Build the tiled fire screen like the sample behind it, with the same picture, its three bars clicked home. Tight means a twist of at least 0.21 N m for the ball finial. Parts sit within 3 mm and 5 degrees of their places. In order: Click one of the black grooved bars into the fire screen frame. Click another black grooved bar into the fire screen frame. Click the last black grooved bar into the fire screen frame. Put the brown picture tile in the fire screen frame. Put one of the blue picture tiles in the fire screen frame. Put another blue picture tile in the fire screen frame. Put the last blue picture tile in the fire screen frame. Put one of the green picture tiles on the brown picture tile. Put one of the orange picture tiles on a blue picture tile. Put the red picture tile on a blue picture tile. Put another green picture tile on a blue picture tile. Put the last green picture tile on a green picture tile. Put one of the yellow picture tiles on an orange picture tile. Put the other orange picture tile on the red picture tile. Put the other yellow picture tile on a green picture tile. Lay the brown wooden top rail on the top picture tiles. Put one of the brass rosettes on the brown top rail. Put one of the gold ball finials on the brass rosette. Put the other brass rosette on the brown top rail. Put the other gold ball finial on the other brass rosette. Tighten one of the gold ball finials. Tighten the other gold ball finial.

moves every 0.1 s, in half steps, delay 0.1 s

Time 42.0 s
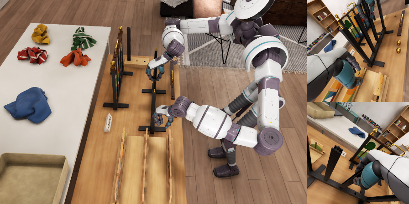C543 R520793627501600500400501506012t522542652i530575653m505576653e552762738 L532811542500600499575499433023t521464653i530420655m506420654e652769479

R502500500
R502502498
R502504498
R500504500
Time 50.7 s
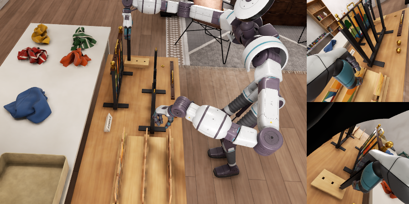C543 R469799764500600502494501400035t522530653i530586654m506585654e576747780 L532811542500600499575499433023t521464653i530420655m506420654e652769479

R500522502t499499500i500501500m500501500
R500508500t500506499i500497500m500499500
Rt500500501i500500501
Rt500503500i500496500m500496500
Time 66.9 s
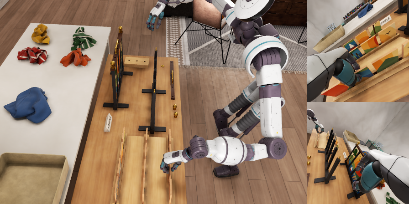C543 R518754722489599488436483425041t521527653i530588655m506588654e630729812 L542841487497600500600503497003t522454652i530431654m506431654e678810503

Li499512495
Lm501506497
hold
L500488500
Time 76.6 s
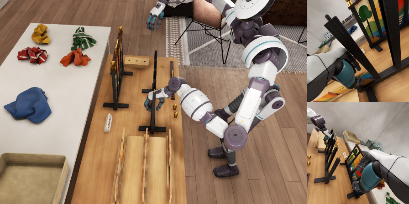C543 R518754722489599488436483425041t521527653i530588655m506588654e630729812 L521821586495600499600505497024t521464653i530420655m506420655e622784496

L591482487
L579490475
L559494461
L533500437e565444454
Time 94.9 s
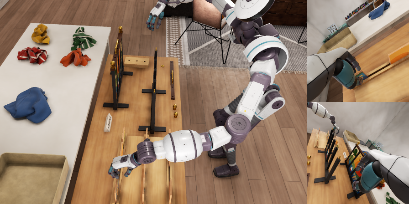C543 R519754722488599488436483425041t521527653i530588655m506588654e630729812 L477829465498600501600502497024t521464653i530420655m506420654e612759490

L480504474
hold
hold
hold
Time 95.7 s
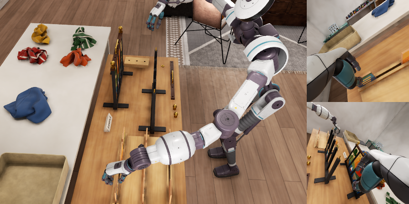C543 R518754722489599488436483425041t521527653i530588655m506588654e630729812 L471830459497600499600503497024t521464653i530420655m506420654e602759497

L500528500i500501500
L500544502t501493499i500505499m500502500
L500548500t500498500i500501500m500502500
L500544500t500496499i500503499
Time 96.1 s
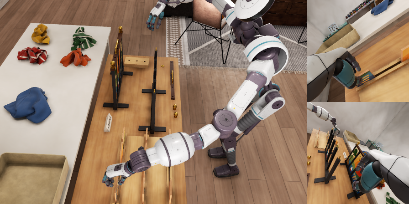C543 R519754722488599488436483425041t521527653i530588655m506588654e630729812 L472836459498600499600502497018t522461652i530423654m506421654e601761498

L500532500t500502501i500499501
L500518500t500498500i500502500m500501500
Lt501493498i500505499m500503499
Lt500501500i500499500m499500500
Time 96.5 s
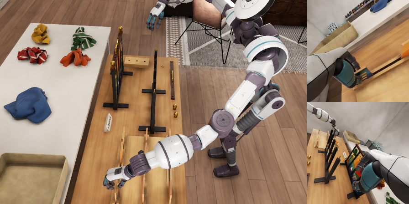C543 R518754722488599488436483425041t521527653i530588655m506588654e630729812 L472841459498600499600502497016t522459653i530424654m506423654e599765501

Lt499502501i500500501m500501500
Lt499501502i500502501m500504501
Lt500498501i500505500
Lt500495500i500506500m500505500
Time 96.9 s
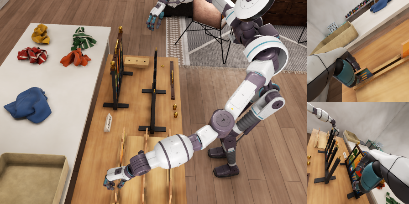C543 R519754722488599488436483425041t521527653i530588655m506588654e630729812 L472841459498600499600502497012t521459653i530426655m506426655e599765501

Lt500494500i500506500m500506500
Lt500495500i500506500m500505500
Lt500500499i500501500m500506500
Lt501492497i499506497m500502498
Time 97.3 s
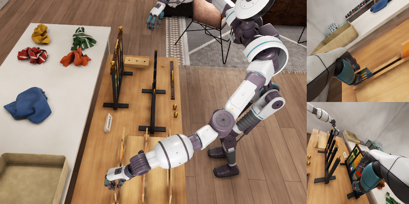C543 R519754722488599488436483425041t521527653i530588655m506588654e630729812 L472841459497600499600503497005t521456654i530431656m506431655e599764501

Lt501484495i499510496m500503497
Lt502478493i499513495m500504497
hold
Lm501506497
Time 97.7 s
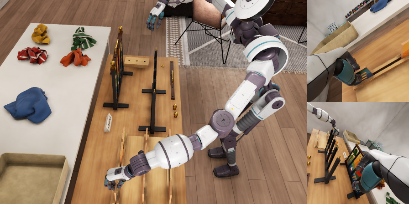C543 R519754722489599488436483425041t521527653i530588655m506588654e630729812 L472841459497600499600502497003t521454653i529432655m506431654e599765501

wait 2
L500480500
L500460502
L502444511
L508442528e535474463
L513440553e552470454
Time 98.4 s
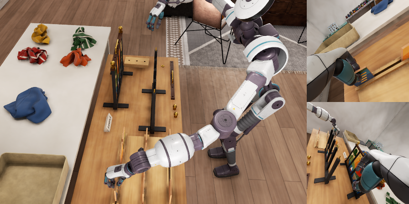C543 R518754722489599488436483425041t521527653i530588655m506588654e630729812 L472835460497600499600503497003t521454653i529432655m506431654e602762498

L520436576e563470450
L524438595e565474454
L526442600e555474463
L525444604e543474471
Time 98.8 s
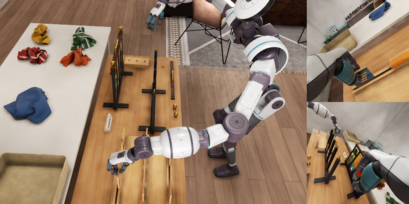C543 R519754722489599488436483425041t521527653i530588655m506588654e630729812 L475824473497600499600503497003t521454653i529432655m506431654e614757488

L525446604
L525446604
L523446603
L523446603
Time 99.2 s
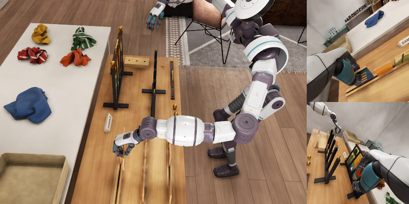C543 R518754722489599488436483425041t521527653i530588655m506588654e630729812 L480813494497600499600503497003t521454653i529432655m506431654e622752483

L523446603e507482493
L523444601502502498500e501482496
L523444601e496484499
L521444603e489488502
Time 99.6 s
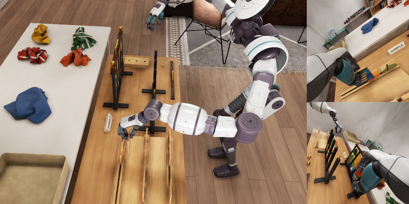C543 R518754722489599488436483425041t521527653i530588655m506588654e630729812 L485802514497600499600503497003t521454653i529432655m506431654e624749482

L521444603e483488505
L521444603e481490507
L521442603e474488510
L521444603
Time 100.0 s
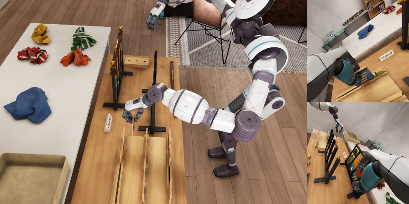C543 R518754722489599488436483425041t521527653i530588655m506588654e630728812 L490791535497600500600503496003t521454653i529432655m506431654e621747482

L521446603
L520442601
L521444601
L521444601e454482523
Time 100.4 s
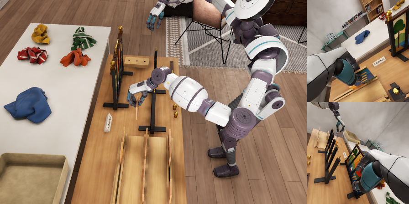C543 R519754722489599488436483425041t521527653i530588655m506588654e630729812 L494780555497600500600503496003t521454653i529432655m506431654e614745486

L521444603502500500500
L521446603
L523448603
L523448603e438478542
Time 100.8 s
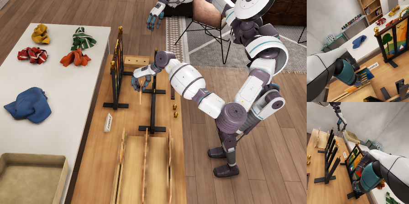C543 R519754722489599488436483425041t521527653i530588655m506588654e630729812 L499769576497600501600504497003t521454653i529432655m506431654e604742491

L523450605e435476546
L525452606e434476552
L529458606e434480556
L531458607e435476560
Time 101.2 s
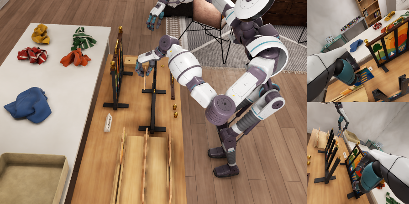C543 R519754722489599488436483425041t521527653i530588655m506588654e630729812 L504759597497600501600503496003t521454653i529432655m506431654e591738501

L533464607e434476566
L532464609e436476568
L534472609e437478573
L537480608e441480575
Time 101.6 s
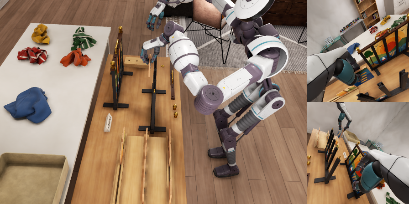C543 R518754722489599488436483425041t521527653i530588655m506588654e630728812 L510751618497600501600503497003t521454653i529432655m506431654e579733513

L538486600500500502500e447484574
L533490579e459490562
L523496555e472492544
L512500526
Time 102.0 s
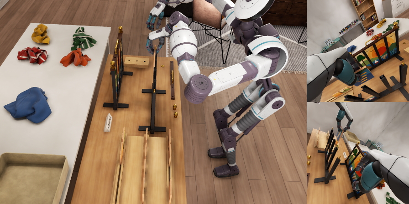C543 R518754722489599488436483425041t521527653i530588655m506588654e630729812 L518748638496600501600505497003t521454653i529432655m506431654e568730528

L505500507
hold
hold
hold
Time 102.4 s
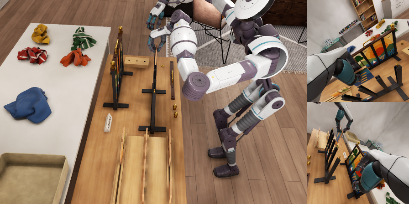C543 R518754722489599488436483425041t521527653i530588655m506588654e630729812 L519748641496600501600504497003t521454653i529432655m506431654e567730531

hold
hold
hold
L499510496504500499500
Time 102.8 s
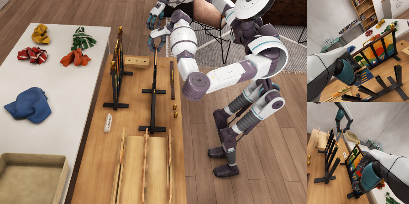C543 R518754722488599488436483425041t521527653i530588655m506588654e630729812 L519748641496600501600504496003t521454653i529432655m506431654e567730531

L499518492508498499500
L498524488510498500500
L500522488512498500500
L499518492514500500500
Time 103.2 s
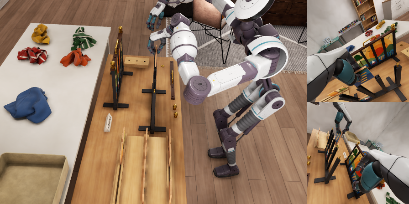C543 R518754722489599488436483425041t521527653i530588655m506588654e630729812 L519752640496600506600504497003t521454653i529432655m506431654e568733528

L501516496514500500500
L500514498
L500516502
L500512500
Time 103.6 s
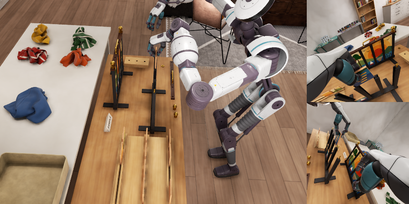C543 R519754722488599488436483425041t521527653i530588655m506588654e630729812 L519755639496599514600504498003t521454653i529432655m506431654e571739524

L500508498498500500500
L500506498492500501500
L499506504488500500500
L500510512486500500500
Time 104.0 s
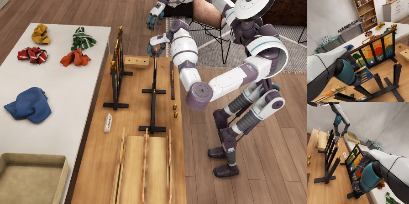C543 R519754722488599488436483425041t521527653i530588655m506588654e630729812 L519757639496599510600504498003t521454653i529432655m506431654e571740524

L500514514488500500500
L500520512490500500500e489490518
L500520510492500501500
L501514504
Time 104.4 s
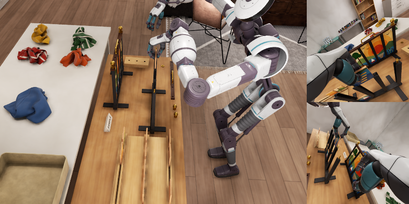C543 R518754722489599488436483425041t521527653i530588655m506588654e630729812 L519760641496600503600504497003t521454653i529432655m506431654e568738528

hold
L500500500t502481493i500513495m500505498
hold
hold
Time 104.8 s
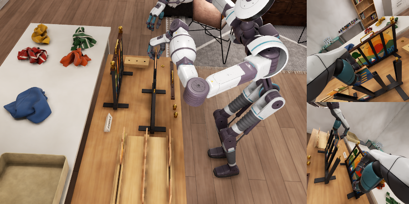C543 R518754722489599488436483425041t521527653i530588655m506588654e630728812 L519762642496600501600504497003t521454653i529432655m506431654e568738529

L500518500
L500542500
L500574498
L500590500e512548492
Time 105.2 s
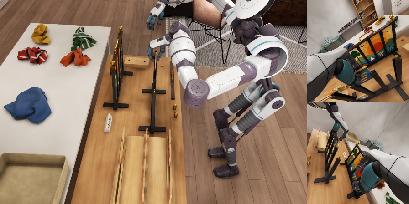C543 R519754722488599488436483425041t521527653i530588655m506588654e630728812 L519767642496600501600504497003t521454653i530432655m506431655e568740529

L502604500e516554489
L500606500e518556491
L500608500e520560489
L500610500e519558493
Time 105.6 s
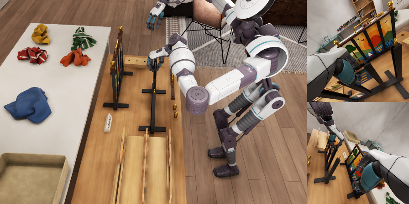C543 R518754722488599488436483425041t521527653i530588655m506588654e630728812 L519788642496600501600504497003t521454653i530432655m506431654e571750528

L500610500e519556495
L500608498e521556495
L500608498e521554497
L500604498e520550499
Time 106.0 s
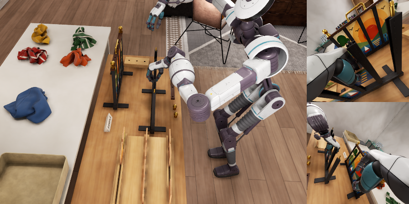C543 R518754722489599488436483425041t521527653i530588655m506588654e630728812 L520810642496600501600504497003t521454653i530432655m506431655e575762527

L502594500e518544501
L502580500e516538503
L500556500e512528502
L500538500t501486495i500510496m500504498e508518501
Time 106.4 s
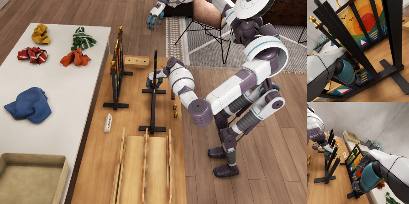C543 R518754722488599488436483425041t521527653i530588655m506588654e630728812 L520828641496600501600504497003t521454653i530432655m506431655e578771527

L500518500t500495499i500503499m500501500
Lt500501500i500499500m500499500
hold
Li500499500m500499500
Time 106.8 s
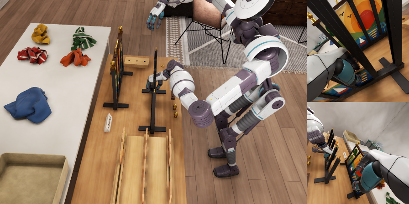C543 R519754722488599488436483425041t521527653i530588655m506588654e630728812 L520831642496600501600505497006t521456653i530430655m506430655e579773527

Lt500501500m500499500
Lt500503500i500497500m500497500
Lt500505500i500493500m500495500
hold
Lt500501500i500497500
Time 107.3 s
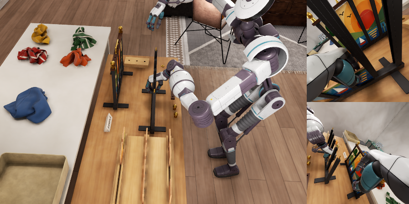C543 R519754722489599488436483425041t521527653i530588655m506588654e630728812 L520832641496600501600504497014t521460653i530425655m506425655e579774527

hold
hold
L500476500t500502500i500498500m500497500
L500456500t500504500i500496500m500496500
L502444500
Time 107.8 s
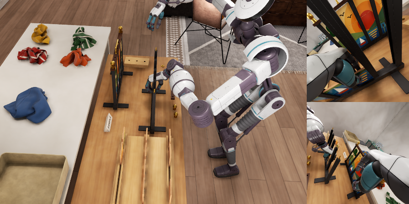C543 R518754722489599488436483425041t521527653i530588655m506588654e630728812 L520829641496600501600504497018t521461653i530423655m506422655e579773527

L512454500e493476495
L536462500e497480491
L563470498e504490487
L586480494e513502482
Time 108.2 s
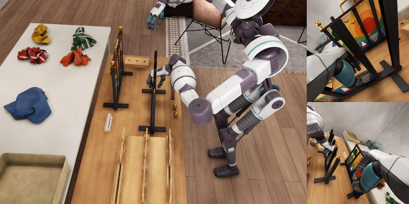C543 R518754722489599488436483425041t521527653i530588655m506588654e630728812 L524820641495600501600505497024t521464653i530420655m506420655e578769526

L591484487e518504477
L590488471e528502466
L585494455e538500454
L567498440498500498500e546492441
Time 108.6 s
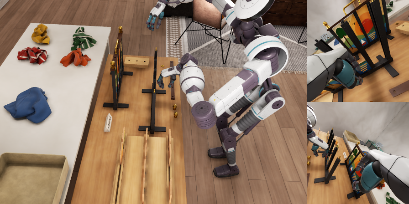C543 R519754722488599488436483425041t521527653i530588655m506588654e630728812 L542817637495600502600505497024t521464653i530420655m506420655e582769521

L547502427e556486430
L526504407e575474415
L510504390498502498500e593464404
L498502382e604456402
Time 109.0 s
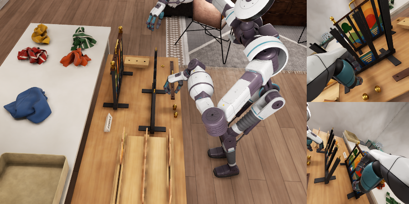C543 R518754722488599488436483425041t521527653i530588655m506588654e630729812 L550817621496600501600504497024t521464653i530420655m506420655e593767507

L492506379e608456411
L488506380e611456421
L482504381e607452433
L479504383e603452442
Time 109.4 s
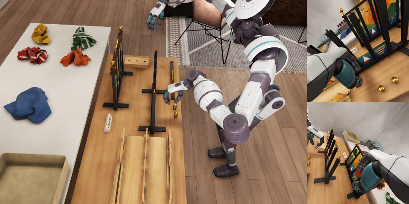C543 R519754722488599488436483425041t521527653i530588655m506588654e630729812 L548818597496600501600504496024t521464653i530420655m506420655e614758488

L475506382e597454452
L473508384e590458460
L469508385500500500500
L466508387
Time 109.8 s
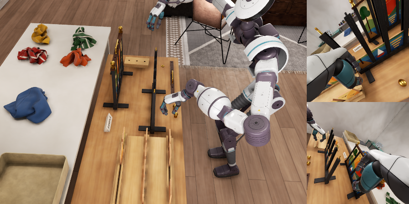C543 R519754722488599488436483425041t521527653i530588655m506588654e630728812 L543819574497600501600503496024t521464653i530420655m506420655e634749478

L464508386
L462510386
L462510386
L460510388
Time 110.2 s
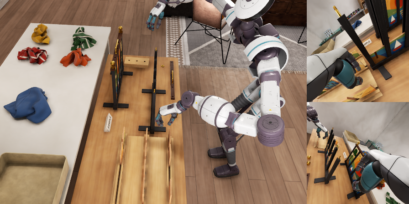C543 R519754722488599488436483425041t521527653i530588655m506588654e630728812 L535821551497600501600503496024t521464653i530420655m506420655e647743474

L458510389e521484495
L456512391e513484496
L454512391
L454514391498500500500
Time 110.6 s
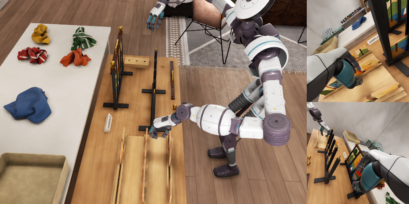C543 R519754722488599488436483425041t521527653i530588655m506588654e630728812 L527823529497600501600503496024t521464653i530420655m506420655e652740472

L452514390
L451514392
L449514394
L451514396
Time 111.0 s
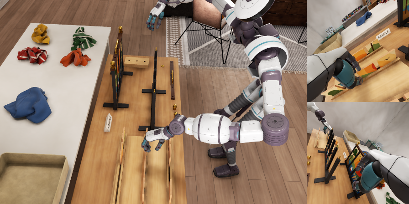C543 R519754722488599488436483425041t521527653i530588655m506588654e630728812 L517826507498600500600502496024t521464653i530420655m506420655e650740472

L452512401e468506507
L462510423e473502506
L473506445e479500505
L486504473
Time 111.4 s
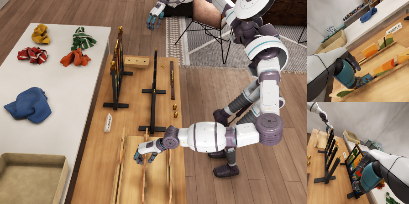C543 R518754722488599488436483425041t521527653i530588655m506588654e630728812 L508829489498600500600502496024t521464653i530420655m506420655e645742474

hold
hold
hold
hold
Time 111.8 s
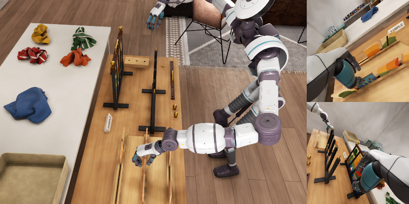C543 R519754722488599488436483425041t521527653i530588655m506588654e630728812 L507829487497600499600503496024t521464653i530420655m506420655e643742474

L502516500t501498500i500502500m500501500
L502530500m500502500
L502546500500498500500t500498500
L502550500t500499500
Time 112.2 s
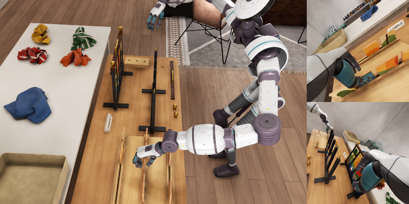C543 R519754722488599488436483425041t521527653i530588655m506588654e630728812 L507833487497600499600503496021t521463653i530421655m506421655e643743474

L504548503
L502534502
L500516502
L500506500
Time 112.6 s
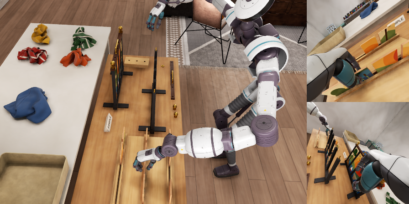C543 R518754722488599488436483425041t521527653i530588655m506588654e630728812 L508841487497600499600503497020t521462653i530422655m506422655e641746475

hold
Lt500498500i500504500m500503500
Lt500495500i500507500m500506500
L500500500t500495500i500507500m500506500
Lt500495500i500507500m500506500
